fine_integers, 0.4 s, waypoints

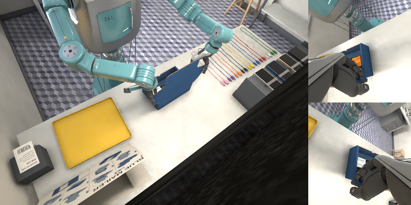R 604 -94 144, 44 0 -90, -70 63 -34, 21, tips 15 26 124, 21 60 126, 5 65 126. L 609 211 144, 43 0 -90, 73 60 34, 21, tips 15 -28 125, 21 -63 126, 4 -66 126. Base. Camera 928 -397 890, -36 34 -87, 61 79 6
60398,-9426,14420,-11782,24563,-2752,2133,1541,2593,12429,2110,5951,12565,463,6501,12552,60949,21144,14360,12301,24418,2705,2141,1542,-2776,12457,2123,-6261,12550,410,-6572,12556,0,0,0

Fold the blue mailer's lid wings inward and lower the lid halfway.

60188,-9442,14417,-11085,24779,-2632,1672,1529,2816,12369,2112,5379,12479,484,6515,12534,60652,21121,14314,11536,24612,2495,1957,1505,-2702,12441,2126,-5530,12575,392,-6579,12553,30,36,0
